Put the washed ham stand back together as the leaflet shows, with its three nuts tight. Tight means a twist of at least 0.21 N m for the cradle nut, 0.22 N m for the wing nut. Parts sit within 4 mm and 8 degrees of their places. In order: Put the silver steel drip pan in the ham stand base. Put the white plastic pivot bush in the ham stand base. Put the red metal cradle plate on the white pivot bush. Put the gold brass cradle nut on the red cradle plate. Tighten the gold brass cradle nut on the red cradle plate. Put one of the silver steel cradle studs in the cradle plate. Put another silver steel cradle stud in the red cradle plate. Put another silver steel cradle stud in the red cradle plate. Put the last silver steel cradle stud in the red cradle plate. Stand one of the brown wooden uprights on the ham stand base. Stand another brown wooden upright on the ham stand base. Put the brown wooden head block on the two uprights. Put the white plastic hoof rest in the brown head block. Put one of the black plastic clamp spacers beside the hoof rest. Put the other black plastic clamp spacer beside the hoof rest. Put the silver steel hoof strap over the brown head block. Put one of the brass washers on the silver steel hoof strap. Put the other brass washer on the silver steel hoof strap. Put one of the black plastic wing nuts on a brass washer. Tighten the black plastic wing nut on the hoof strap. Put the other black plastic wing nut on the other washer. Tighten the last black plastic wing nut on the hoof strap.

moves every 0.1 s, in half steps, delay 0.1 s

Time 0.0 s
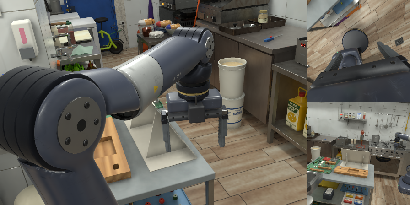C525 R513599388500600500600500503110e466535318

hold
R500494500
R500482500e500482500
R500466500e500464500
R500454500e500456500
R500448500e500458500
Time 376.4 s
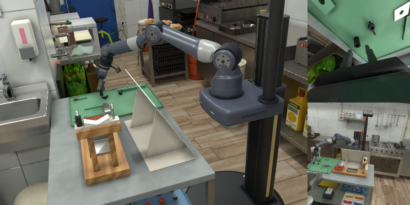C525 R408663649463593498502499400041e498579610

hold
hold
hold
R502502499502500499495
R503506501
R503512501503500501495
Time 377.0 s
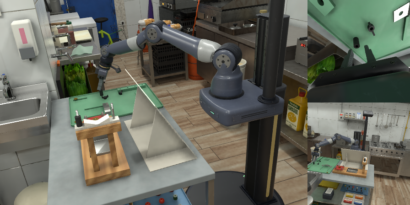C525 R408664648463593499502499400036e498578609

R503518503
R503522501
R502522499
R502516499
R502510499
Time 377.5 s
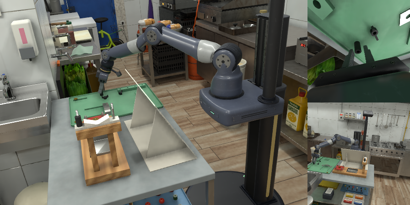C525 R408670649463593500502500400032e497581610

hold
hold
R502498499500500500495
hold
R502498499500500500495
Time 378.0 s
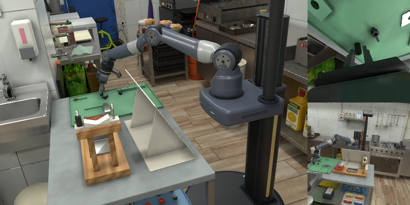C525 R408671649463593500502500400027e497582610

hold
R502498499500500500495
hold
R502498499500500500495
hold
R502498499500500500495
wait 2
R502492499
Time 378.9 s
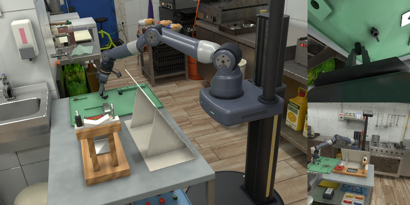C525 R408671649463593499502500400019e497583610

R504484498
R504470494
R506460489502498499500
R507446473502492499500
R512436455501488497500
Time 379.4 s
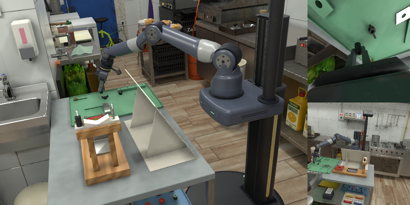C525 R408665648463593500502501400019e498578609

R520430434502484495500
R526430416502480495500
R526434403502476495500
R528438397502474495500
R529440395502474495500
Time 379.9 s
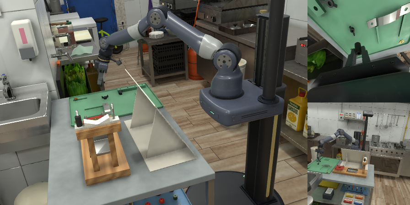C525 R412649631466594497517502401019e503557598

R531440394501474493500
R529440395501474493500
R530442396500474496500
R529440395500474496500
R529442395500474496500
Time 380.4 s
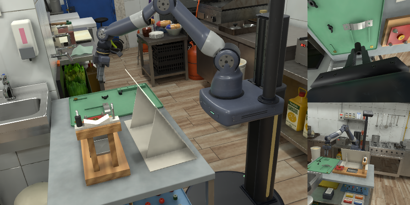C525 R420633602473596491541503409019e511541583

R529448395498472496500
R531452389498472496500
R530458387499472498500
R532464387499470498500
R532470387497470497500
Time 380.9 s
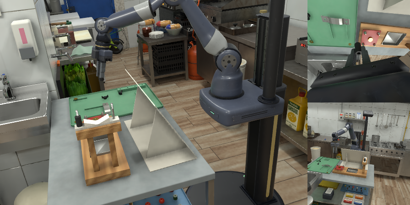C525 R428617569479597484565502424019e520532571

R532474387497470497500
R532474387497472499500
R533472384497470499500
R533472384497470499500
R532474382496470500500
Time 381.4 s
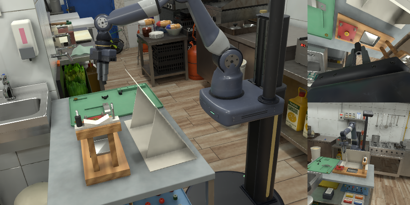C525 R437610537486597478584499445019e525528560

R531474385494470501500
R532474387494472501500
R533472384496472500500
R531472385494470501500
R531474389494470501500
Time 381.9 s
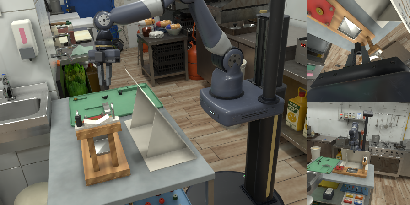C525 R445603505493596471596498471019e527529549

R530478396495474502500
R528486406495476502500
R524494421495480502500
R517502440494484501500
R513506457496488500500
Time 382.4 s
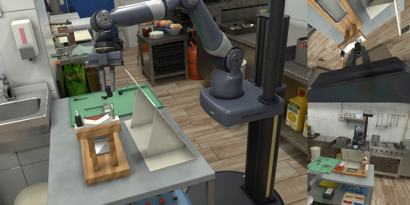C525 R452599477499594466600499495019e526532538

R510506474496492502500
R507504486
R505502496
hold
hold
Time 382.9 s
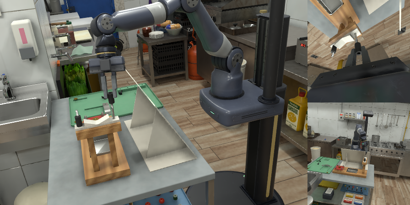C525 R454600469501593464600500501019e525534535

hold
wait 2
R501498506
hold
R500498504
hold
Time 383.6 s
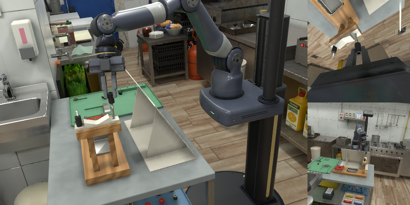C525 R454600470501593464600500501019e525534535

R502498504
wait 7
R499500503497500499500
R499504503
R500508504
R502510504
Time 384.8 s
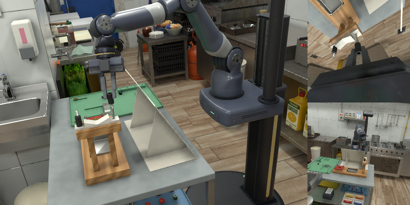C525 R453601470501593463600499501019e525534536

R503510501
R503508501
R501508502
R502508504
R502510504
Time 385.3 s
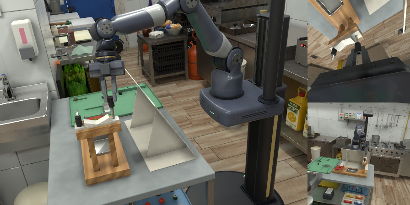C525 R453604470501593463600499501019e525535535

R502508504
R501508502
R501508502
R503510501
R503508503
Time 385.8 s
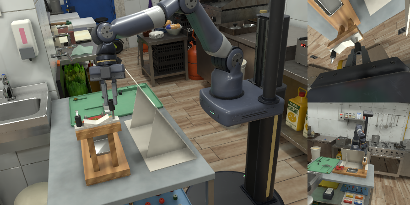C525 R453607470501593463600499501019e524535535

R502508504
R501508502
R501510502
R501508502
R502508504
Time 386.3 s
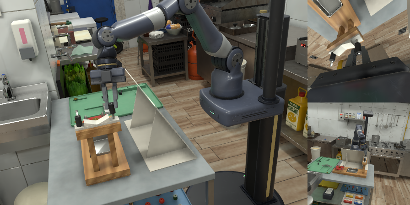C525 R453610470501593463600499501019e524536535

R503510503
R503510501
R501508502
R501508502
R502508504
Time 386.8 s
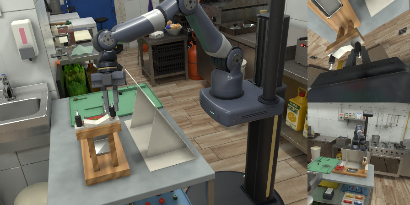C525 R454613470501593463600499501019e523536534

R502508504
R501510502
R501510502
R503508501
R502510504
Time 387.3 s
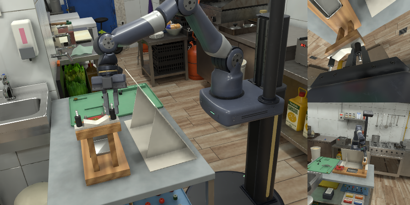C525 R453616470501593463600499501019e523537534

hold
R501498502500500500500
hold
hold
hold
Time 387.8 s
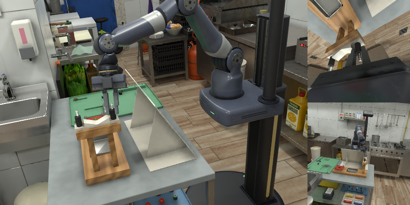C525 R453616470501593463600500501019e523537534

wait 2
R501500502499500498514
R503500503499500498513
R502498504
hold
R501496502
R501486502
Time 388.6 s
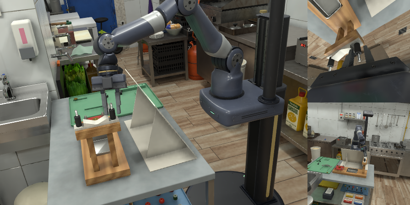C525 R454616470501593462600499501032e523537534

R501474502
R502458504
R503448503
R503454503
R501466502
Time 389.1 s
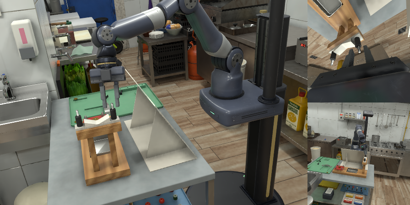C525 R453608470501593463600499501032e524535535

R501482502
hold
hold
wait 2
R498494516503498501500
R495492533505498502521
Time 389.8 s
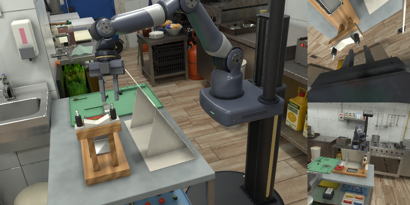C525 R453603470502593462600499501032e524535536

R488494556505498502500
R483502578508496503500
R478510598512494503500
R477518614515494504500
R474526622517494503500
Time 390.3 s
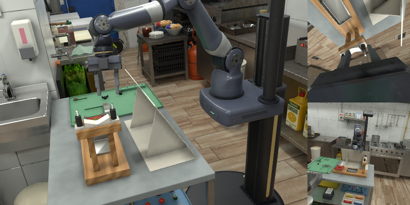C525 R450603484501595468600501504053e524533541

R474528622517494503500
R471530621517494503500
R472530622517494503500
R474532622517494503500
R474532622516494502500
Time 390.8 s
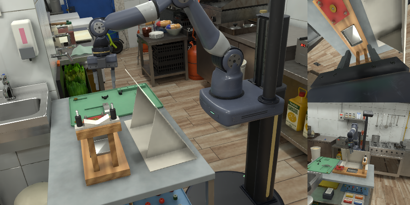C525 R442612520499599484599503511053e522532551

R474530622516494502500
R472530622517494503500
R473530620517494503500
R473532620517494503500
R475542615516494502500
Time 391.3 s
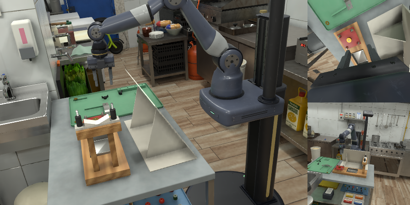C525 R434621553498600499598503517053e516535561

R477550605516494502500
R478564598514496502500
R481576588512496501500
R484586575512496501500
R485590568510496502500
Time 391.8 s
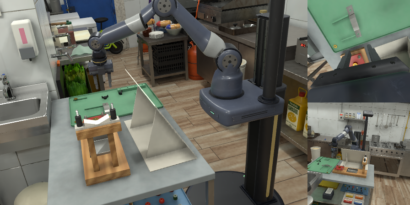C525 R428635580497599511598501522053e507543570

R488584560507496501500
R489576553507498501500
R491564544507498501500
R493552538507498501500
R495538528
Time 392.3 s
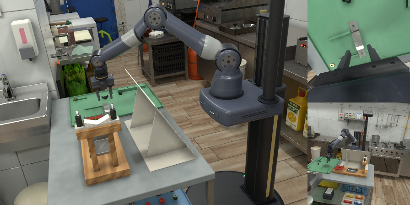C525 R424660598496598519597499526053e498556576

R496528521503500501500
R498518514
R500512509
hold
R503500501
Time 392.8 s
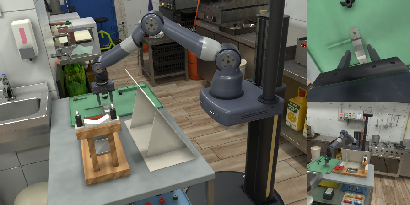C525 R423667603496598521597499526053e495562579

hold
hold
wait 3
R503498497
hold
hold
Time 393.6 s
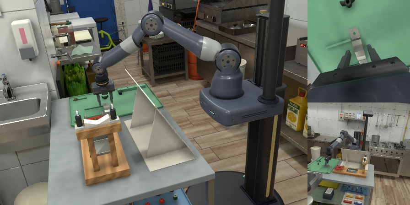C525 R423668603496598521597499526053e495562579

hold
R503500501500498500495
R502502499
R502506499500500500495
R501508497
R501510497
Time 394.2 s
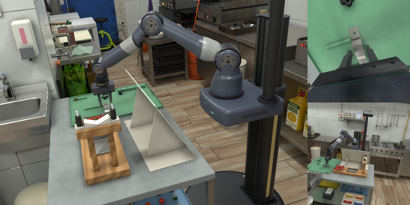C525 R423668603495598521596499527044e494562579

R502510499
R503508501
R503508501
R502508499
R500508500
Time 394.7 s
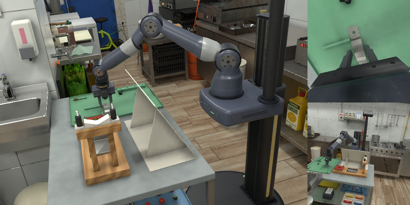C525 R423672603496598521596499527043e493564579

R500508500
R503508501
hold
hold
R502498499500500500495
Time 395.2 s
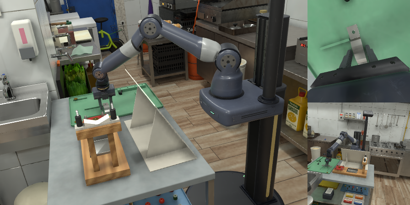C525 R423674603496598521596499527043e493566579

hold
R503498501498500501495
hold
R503498501500500500495
R502498499
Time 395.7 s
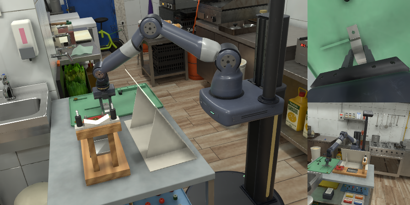C525 R423674603495598520596499527034e493565579

R502498499500500500495
hold
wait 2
R502492499
R502484499
R501472497
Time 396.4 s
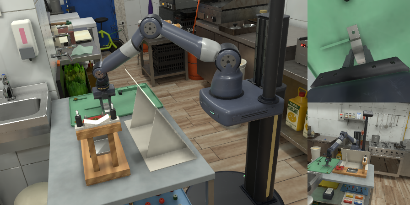C525 R423674603496598521596499527030e493565579

R502462495500498500500
R503444483500494500500
R506430471500490500500
R509418456499486498500
R508410444497482497500
